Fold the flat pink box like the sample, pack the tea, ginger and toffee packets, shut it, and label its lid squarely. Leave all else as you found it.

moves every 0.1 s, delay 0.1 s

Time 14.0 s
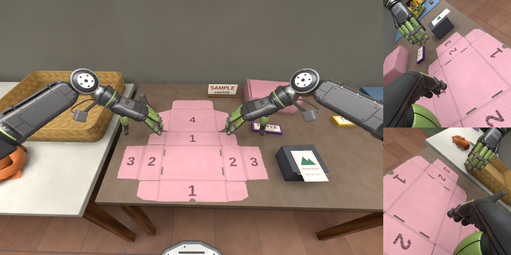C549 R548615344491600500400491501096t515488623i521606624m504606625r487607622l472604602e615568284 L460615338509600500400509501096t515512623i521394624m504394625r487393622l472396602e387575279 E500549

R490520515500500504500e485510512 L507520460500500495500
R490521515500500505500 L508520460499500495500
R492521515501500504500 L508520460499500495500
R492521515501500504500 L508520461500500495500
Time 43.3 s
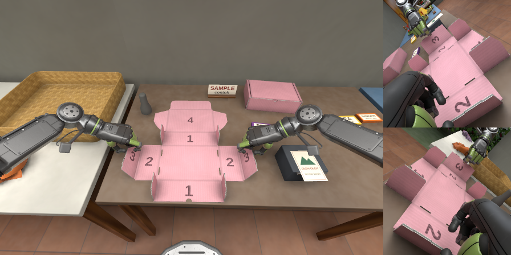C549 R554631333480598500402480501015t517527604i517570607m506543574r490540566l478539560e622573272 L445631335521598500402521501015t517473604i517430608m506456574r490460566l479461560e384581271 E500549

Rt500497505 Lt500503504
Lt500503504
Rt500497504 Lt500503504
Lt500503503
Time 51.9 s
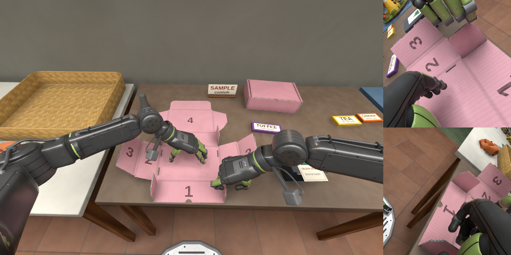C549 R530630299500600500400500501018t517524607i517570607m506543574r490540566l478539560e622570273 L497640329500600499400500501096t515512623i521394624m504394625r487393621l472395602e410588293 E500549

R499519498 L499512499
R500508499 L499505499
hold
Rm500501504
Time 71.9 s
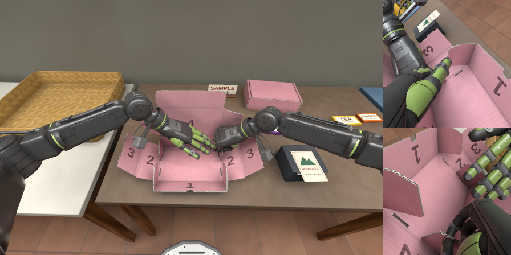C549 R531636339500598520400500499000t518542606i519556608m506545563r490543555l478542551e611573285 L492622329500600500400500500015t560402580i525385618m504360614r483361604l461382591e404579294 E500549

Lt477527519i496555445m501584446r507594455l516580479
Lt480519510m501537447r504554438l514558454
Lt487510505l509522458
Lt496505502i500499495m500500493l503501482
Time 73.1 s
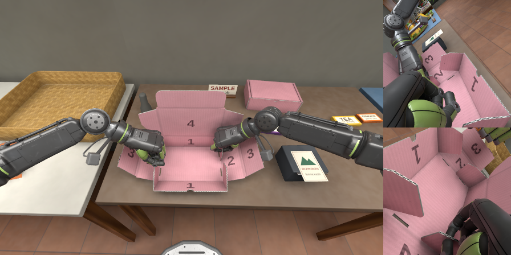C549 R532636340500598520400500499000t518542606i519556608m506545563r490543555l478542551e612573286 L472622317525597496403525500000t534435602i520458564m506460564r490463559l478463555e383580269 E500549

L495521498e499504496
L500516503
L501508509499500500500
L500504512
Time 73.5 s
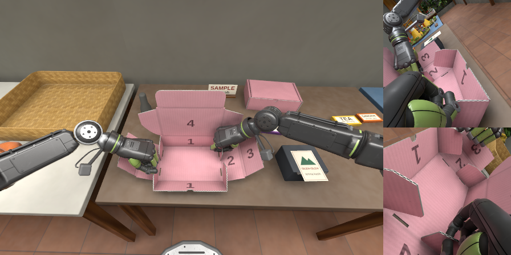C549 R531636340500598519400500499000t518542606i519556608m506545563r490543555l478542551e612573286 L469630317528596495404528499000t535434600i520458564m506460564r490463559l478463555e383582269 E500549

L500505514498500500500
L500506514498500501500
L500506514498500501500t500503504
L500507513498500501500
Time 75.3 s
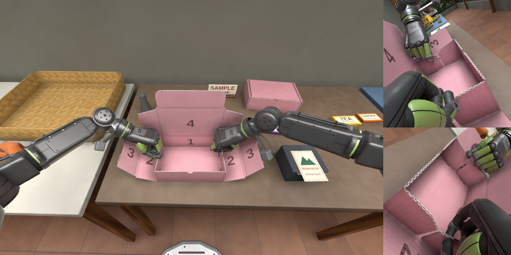C549 R531636339500598519400500499000t518542606i519556608m506545563r490543555l478542551e612573285 L469636332529594483404528496000t534434601i520458564m506460564r490463559l478463555e394587280 E500549

Rt500489500i499509500m500500502r500499502l500499501
Rt499484501i498512500m500499505r500499504l500498504 Lt501507507
R500494498i499509500m500498511r500498507l501497504
R500478496t499493501m500499509r500500505l501498505
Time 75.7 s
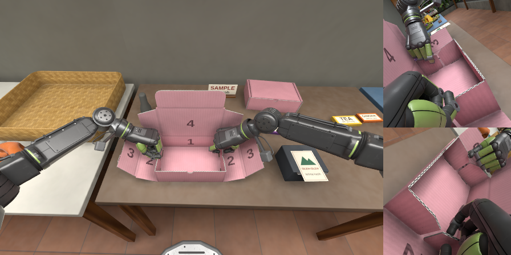C549 R531637339500598519400500499012t517528607i517567608m506544564r490542558l478540553e612573285 L469636332529594483404528496000t534434601i520458564m506460564r490463559l478463555e394587280 E500549

R504465494t500498500i500501500m500498509r500500502l500500503
R512461492m500500504r500500502l500500503
R520463489498501500500r500500502 Lt500507506
R528466486497501500500m500501500
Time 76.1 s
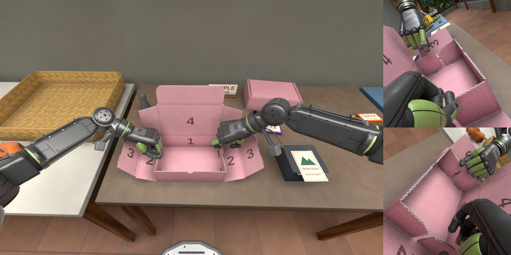C549 R535623336500598519400501499016t517525607i517569608m506543575r490541563l478539558e617566281 L469635332529594483404528496000t535435602i520458564m506460564r490463559l478463555e394587280 E500549

R534469485497501501500r500500502l501500502e521482476
R537473486497501501500
R540481488497500503500
R544492493498499505500r500499501
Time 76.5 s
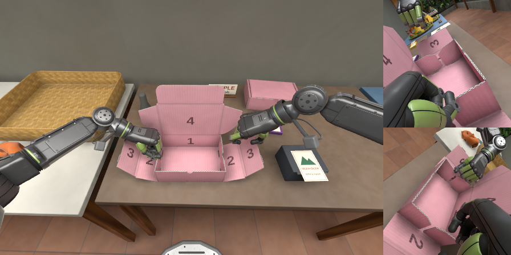C549 R552609329498599514400498500017t517524607i517569608m506543575r490541565l479539560e627560269 L469635332529594483404528496000t534435602i520458564m506460564r490463559l478463555e394587280 E500549

R548501496498499507500 Lt501507505r501499499
R550505498498500508500
R550506499498500508500
R550506499499499508500
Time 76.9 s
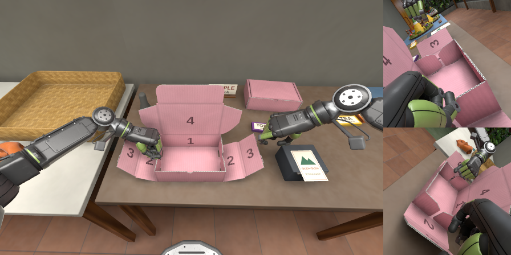C549 R571611328487598512401487500017t517524607i517569608m506543575r490540566l479539560e631560257 L469635332529594483404528496000t534435602i520458564m506460564r491462558l478463554e394587280 E500549

R540505498499499507500 Lt501506505
R519502499 Lr499500500
R503500499 Lt501505505r499501501
hold
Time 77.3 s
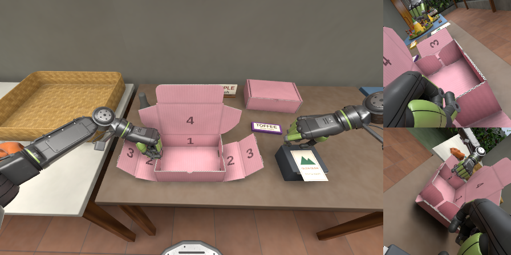C549 R584612328479597511402479499017t517524607i517569608m506543575r490540566l479539560e632560254 L469635332529594483404528496000t534435602i520458564m506460564r490462558l478463554e393587280 E500549

L499506496500500501500
hold
Lt500505504
R499499500
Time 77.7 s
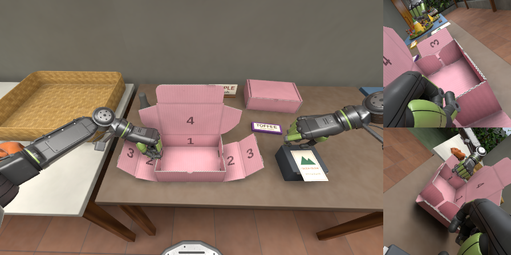C549 R584612328480597511402480499017t517524607i517569608m506543575r490540566l479539560e632560254 L469635332529594484404528496000t535435602i520458564m506460564r490463559l478463554e393587280 E500549

Rt500499502i500502504m500500502
Rt501491511i499512513m499502516r500498509l500499503
R499499499t502478517i501526517m498521539r499507535l501497519
Rt498469513i502528511m498544546r496532552l498517543
Rt500474505i505521502m499554532r498558544l493553542
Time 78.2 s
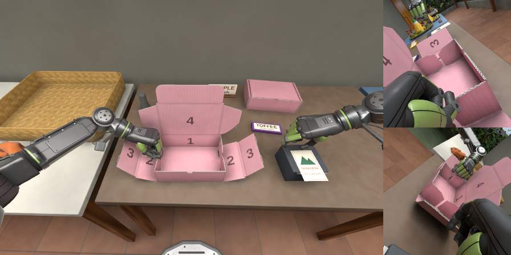C549 R584612328480597511402480499047t519509622i517590625m505552605r489540590l480536573e632560254 L469635332529594484404528496000t534435602i520458564m506460564r490463559l478463554e393587280 E500549

Rt498486500i504510499m500543511r499553521l490564522
Rt498494499i502505499m500524501r500536502l495544501 Lr500499500
Rr500517498l500519493 Lt500505505
Rl501507496
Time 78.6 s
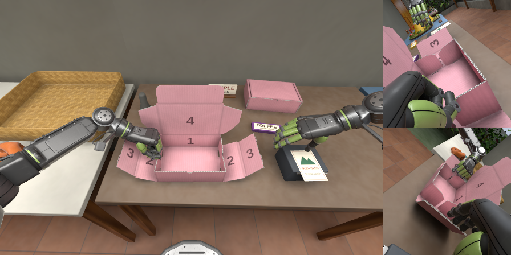C549 R584613328480597511402480499096t516489623i521606624m504605626r487601623l471599605e632560254 L469635332529594484404528496000t534435602i520458564m506460564r490462559l478463554e393587280 E500549

Lt500504505
hold
hold
hold
R497500500t500511501i500490501m500493499r500493500l500496503 Lt500505504r500501500
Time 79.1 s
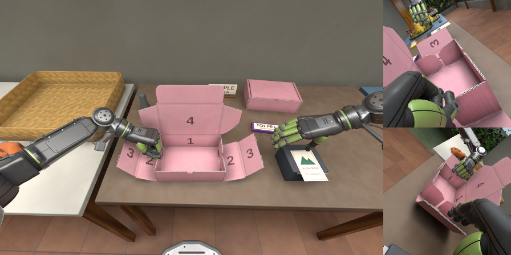C549 R584613328480597511402480499096t515488623i521606624m504606626r487607622l472604602e632560254 L469635332529594484404528496000t534434602i520458564m506460564r490462559l478463554e393587280 E500549

R494501501501500500500t500516501i500483501m500488499r500488500l501492504
R494502501t500515501m500488500r500489500
R495503500501499499500t500512500i500487500m500487500r500489500l500495503
R495503500502500499500t500513500i500487500m500487500r500489500l500491503e500497501 Lr500500499
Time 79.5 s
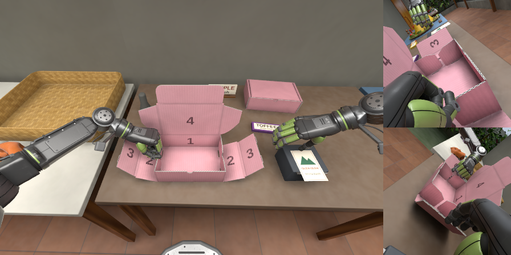C549 R582614328480597512402480498070t515505625i521588625m504592625r487593622l472596606e632561255 L469635332529594484404528496000t534435602i520458564m506460564r490463559l478463554e393587280 E500549

R495502500t500513500i500487500m500488500r500489500l500480503
R495501500501500499500t500511500i500493500m500488500r500489500
R495502500t500503500i500495500m500489500r500488500l500489500
R495502501501500499500t500502500i500497500m500495500r500495500
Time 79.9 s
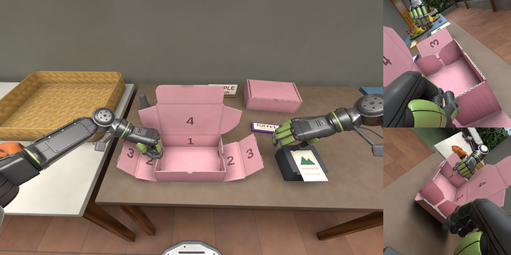C549 R581615329481597513402481498042t515519625i521576625m504576625r487578622l472577609e632561256 L469635332529594484404528496000t534435602i520458564m506460564r490463558l478463554e394587280 E500549

R495503501t500498500i501500500m500501500r500495500
R495503500501500500500t500508499i500496500m500499500
R495502500502500500500t500502500i500499500 Lr501499500
R495501500t500509498i500495499m500497499 L499505496
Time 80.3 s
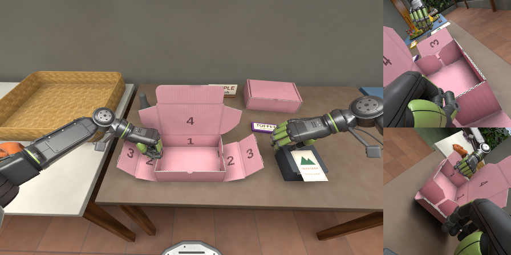C549 R579617330482597515402482498036t515522624i521572625m504574625r487574622l472576609e632561256 L469635332529594484404528496000t534435602i520458564m506460564r490462558l478463554e394587280 E500549

R496502501501500499500t500498500i500501500m500499500
R495502501501500499500 Lt500505504r500500501
R495503500501500499500
R495505500 Lr499500501
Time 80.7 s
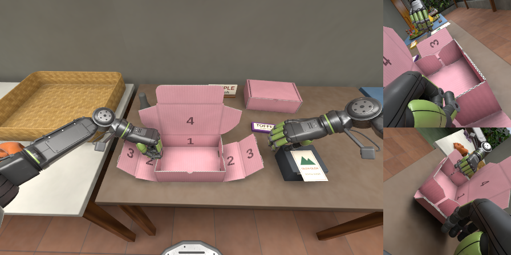C549 R577619330483597516402483498037t515521624i521573625m504573625r487574622l472576609e631562257 L469635332529594484404528496000t534435602i520458564m506460564r491462559l478463554e393587280 E500549

R495507500501500500500
R495510500
R495514499
R495515499 Lr500501500
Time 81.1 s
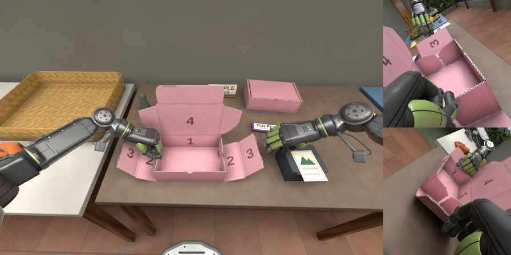C549 R575623330483597517402483497037t515521624i521573625m504573625r487574622l472576609e631563258 L469635332529594484404528496000t534435602i520458564m506460564r490462559l478463554e393587280 E500549

R495515499
R493513499
R489509499500500502500
R484498499500499505500 Lr500500499
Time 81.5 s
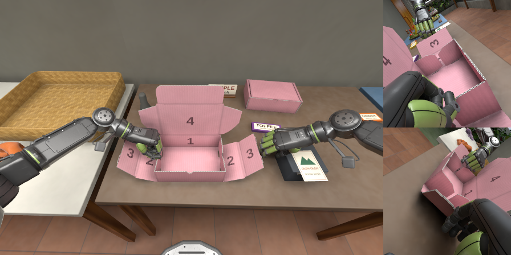C549 R572630330481597517402482497037t515521624i521573625m504573625r487574622l472576609e630566259 L469635332529594484404528496000t534435602i520458564m506460564r490463559l478463554e393587280 E500549

R480488500501499508500
R476485500500498509500 Lt501505505
R474487499500498509500
R475497499500499507500 Lr500499500
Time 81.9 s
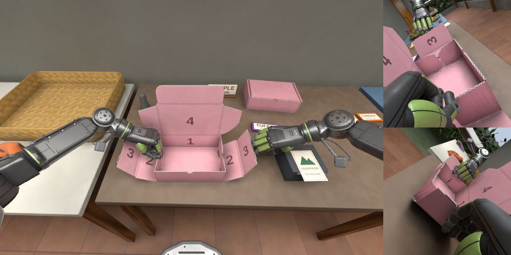C549 R562624331469594517405469495037t515521624i521573625m504573625r487573622l472576609e629568261 L469635332529594484404528496000t534435602i520458564m506460564r490463558l478463554e393587280 E500549

R476506499500499506500e495507508
R472503500500499507500 Lt501504504
R469496500500499509500
R467493499500498509500m499501501
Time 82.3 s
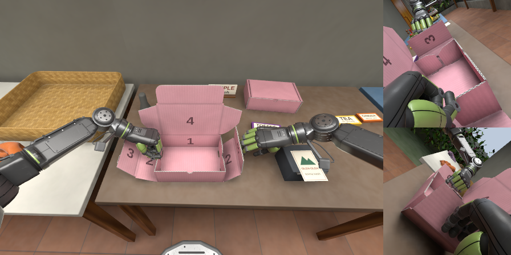C549 R550625331458589516409459494037t515520624i521573625m504572625r487573622l472576609e626572265 L469635332529594484404528496000t535435602i520458564m506460564r490462558l478463554e393587280 E500549

R468493499500498508500
R472494500500499505500
R475497500501500503500
R478501501e493504510 Lt500505504
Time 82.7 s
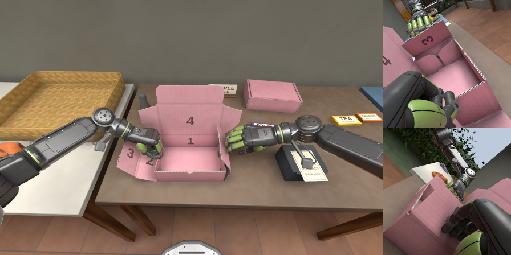C549 R538623331450585515413451492037t515520624i521572625m503573626r487573622l472576609e623576269 L469635332529594484404528496000t535435602i520458564m506460564r490462558l478463554e394587280 E500549

R482506502502500500500m501500499e493503510
R485510503503500498500i500503501
R489515504503501495500i500504501 Lt500504504r500501500
R493518505502502491500i500505501
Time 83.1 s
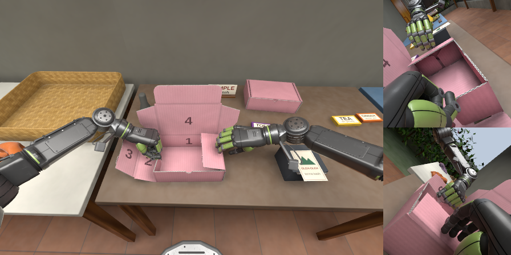C549 R531626333452586518412453490038t515520624i521573625m504573625r487573622l472576609e620577273 L469636332528595484404528496000t535435602i520458564m506460564r490462558l478463554e393587280 E500549

R497519505502503487500i500502501
R497519505502504484500 Lt500504504
R496518505501504482500i500497500
R496516504499504481500i500496500m500498501 Lt499504504
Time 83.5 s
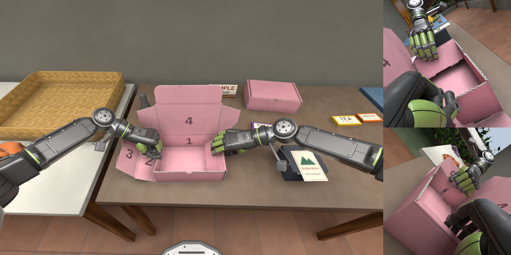C549 R530634335473594522404473494041t515520624i521577626m504575625r487573622l472576609e617574279 L469635332529594484404528496000t535435602i520458564m506460564r490463558l478463554e394587280 E500549

R496513502498504482500i500495499e487478524
R499508501499503489500m499497500e491484516 Lr500499500
R501502500500501496500i500495499e497494505
Rm500497499
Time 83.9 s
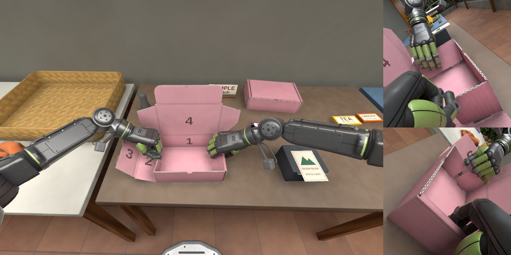C549 R530638336490597521401490498038t515520624i521574625m504574626r487573622l472576609e614567285 L470635332529594484404528496000t534435602i520458564m506460564r490462558l478463554e394587280 E500549

hold
R501500500i500496500
R501501500500500498500t500504500i500499500m500499500r500494500l500494500
R501503500499501493500 Lr500500501
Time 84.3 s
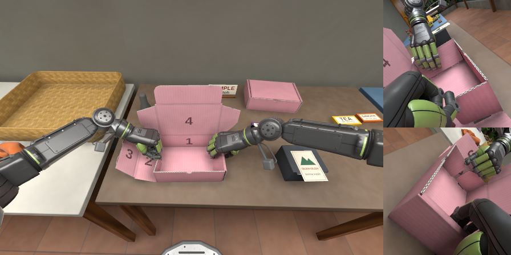C549 R530639336491597521400491498037t515521624i521573626m504573625r487572622l472574609e614567286 L469636332529594484404528496000t534435602i520458564m506460564r490462558l478463554e394587280 E500549

R502505501498502489500t500504500i500501500r500494500l500495500
R502506501497503489500t500504500r500500499l500495500
R502506500498502490500l500495500
R502505500499501493500t500503500l500495500
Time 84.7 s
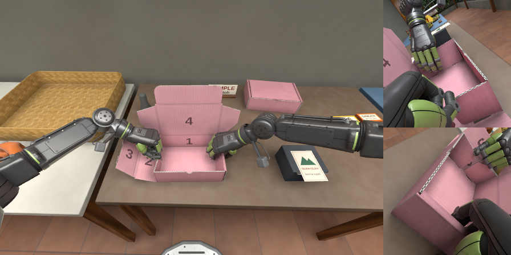C549 R531641337506598518400506501033t515526624i521574626m504573626r487571622l472567609e609564291 L469636332529594484404528496000t534435602i520458564m506460564r490462559l478463554e394587280 E500549

R502503499500501495500t500503500l501500500
Rt500503500r501500500 Lr499501499
Rt500503500
R502501499500500501500t500503500
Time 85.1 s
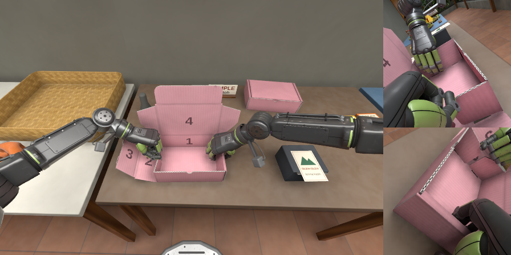C549 R531641337511598518401511502029t515529624i521574626m504573626r488572621l473568609e608563292 L469636332529594484404528496000t534435602i520458564m506460564r489463559l478463554e394587280 E500549

R502501498502500503500t500503500r499500500 Lt499503504
R503500498503499507500i500499500
R504499498504499509500t500505498i500495499m500497499r500499500l500502500 Lr501500500
R504499498506498509500t501518493i499487497m500493498r501497500l500501500 Lr501499500
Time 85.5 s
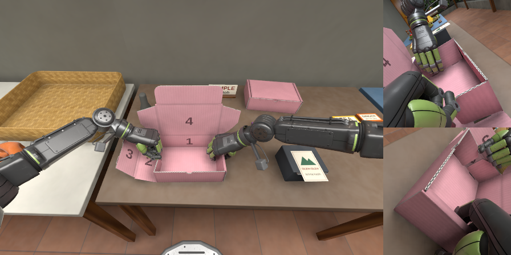C549 R531642336503597522400502501026t516533624i521574626m504573626r487572621l473569609e612565288 L469636332529594484404528496000t534434602i520458564m506460564r489463559l478463554e394587280 E500549

R503498499507498509500t504531485i499480495m501489497r501495499
R503498498508498508500t504532482i499478493m501488496r500494499l500498500
R502498498510498508500t504525486r500495499
R500498497511498507500t503522488i500481494m500490497r500496499l500498500
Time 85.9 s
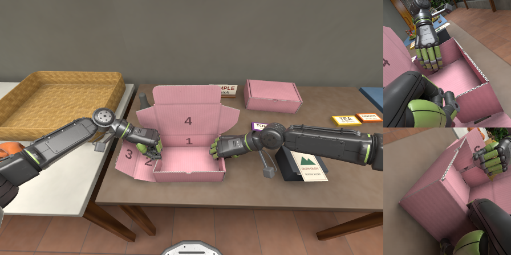C549 R532641336490594534400491497003t516548618i520566624m505567624r488568621l472569609e616568282 L469636332529594484404528496000t534435602i520458564m506460564r490462559l478463554e394587280 E500549

R500498498510498506500r500496499l500497500
R500497499t504524487i499481494m500490497r500496499
Rt503526485i499481493 Lt500504503
Rl501497499
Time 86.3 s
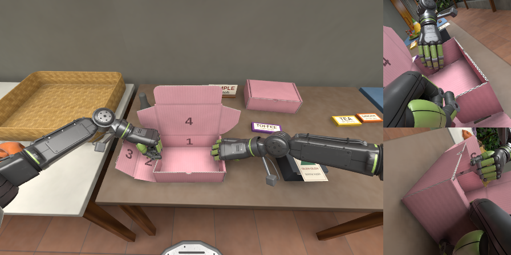C549 R532642336486590541401487495003t517547620i521564624m504565624r488566621l472567610e618570279 L469636332529594484404528496000t534435602i520458564m506460564r490462559l478463554e394587280 E500549

hold
hold
R497497500497501498500t501515492i499490497m500495498r500498500l500499500e496493508
R495497501492502495500t500501500i500499500m500499500r500499500l500500501 Lt500503503r500501500
R495497501490503493500t500498500i500502500m500502500r500502500l500502500
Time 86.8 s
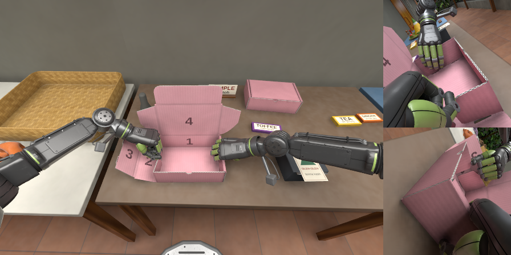C549 R532641336490592538401490496004t517546620i522564625m504565624r487566621l473567609e616567283 L469635332529595484404528496000t534435602i520458564m506460564r490462559l478463554e393587280 E500549

R495499501490503492500t500498500i500503500m500503500r500504500l500504500
R495499501490503491500m500503500l500503500
R496498501490502491500r500499500
R498498501494501495500r500496500
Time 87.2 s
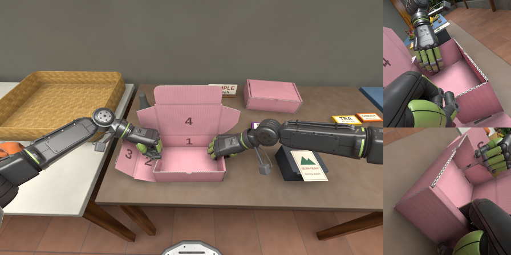C549 R531641336503597523400502501013t517540621i522568625m504568625r487569621l473570609e610564290 L469635332529595484404528496000t534435602i520458564m506460564r490463559l478463554e394587280 E500549

Rt500504498 Lt501503503r500499500
Rt500505498
R500499499500500500500t500506498
Rt500506497
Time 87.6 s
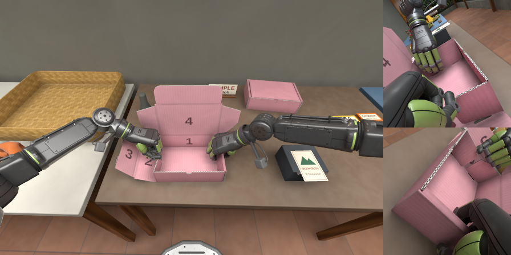C549 R530641336505598519400505501013t517540621i522568625m504569625r487567621l473571610e609564290 L469635332529595484404528496000t534435602i520458564m506460564r490462559l478463554e393587280 E500549

Rt498491503i499497501m500496501r500501500l500495500
R500499500499501499500t498489503
R501500500498501497500i499499500m500495500l500495500
R502501500499501496500t500508498i500494498m500497498r500499500
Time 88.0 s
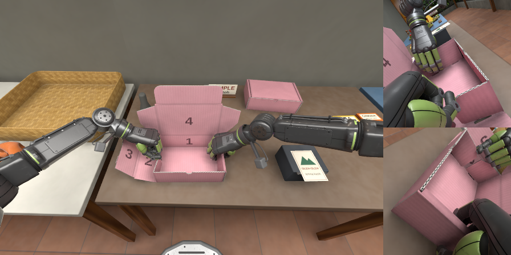C549 R530641336506598518400506502019t515532624i521567626m504566626r487567621l473566610e609563291 L469635332529595484404528496000t534435602i520458564m506460564r490462559l478463554e394587280 E500549

R502501500500500496500t503527489i499486495m500494496r500497499
R502501499t505539479i499479492m500490495r501495499
R502500499t505530482m500490496 Lt500503502
R501499499501500501500t504528484i500481492m500491497r500497500l500499500
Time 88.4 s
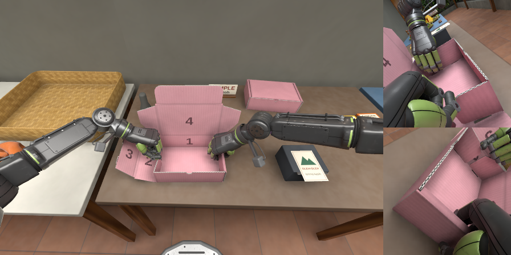C549 R531642336510598518401510502004t516544620i520563624m504563623r488564620l473565610e608563292 L469635332529595484404528496000t535435602i520458564m506460564r490462559l478463554e394587280 E500549

R501499499502500503500i500480492m500490497r500497499l500498500 Lr500501500
R502499498504499506500i499479492m500489496r500496499
R503498498505499508500t505528484i499479492l500498500 Lt500502503
R503499498506498509500m501488496l500496499e511504488
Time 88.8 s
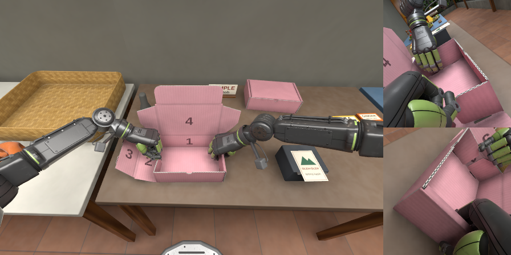C549 R531641336504598522400504501003t515544620i520562624m503563624r488564621l473563610e612565288 L470635332529595484404528496000t535435601i520458564m506460564r490463559l478463554e394587280 E500549

R503499499507498508500
R502498499508498507500t504528483i499478491m501488495r500496499
R502498499510499507500 Lr500499500
R502498498512499507500
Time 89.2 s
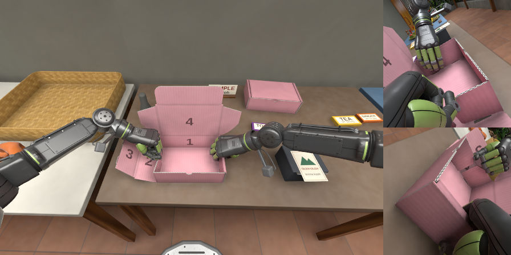C549 R532642336492595531400492497003t516545620i523562625m504563625r488563621l472563610e616567283 L469636332529595484404528496000t535435602i520458564m506460564r490463559l478463554e394588280 E500549

R502498498511498506500
hold
Rt502528484r501495499l502495499
R500498501501501501500
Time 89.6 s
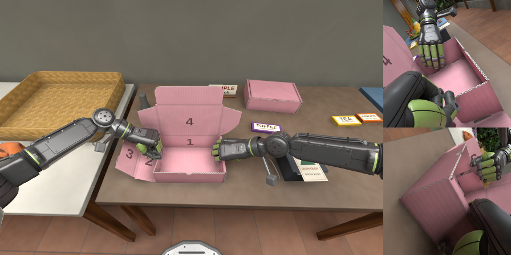C549 R532641336486590541401487494003t517545620i524562625m504562625r488563621l472564610e618569280 L469636332529595484404528496000t534435602i520458564m506460564r490462559l478463554e394588280 E500549

hold
R501498500504500502500t502527485i496479491r500495498l502496499
R501498499510499503500t501526486i496480492
R501499498515499504500
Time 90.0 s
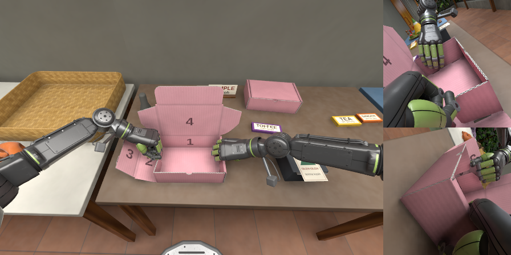C549 R532641336484587546401486492003t517544621i522562625m504562625r488563621l473564610e619570278 L469636332529595484404528496000t534435602i520458564m506460564r490462559l478463554e394587280 E500549

R501500498516500503500e507508487
R500500497516500502500t501526486i499482493m500491496l501497499 Lt500503503
R499501496516499501500i499483493
R500503497514499501500t498528485r500497499l500498499
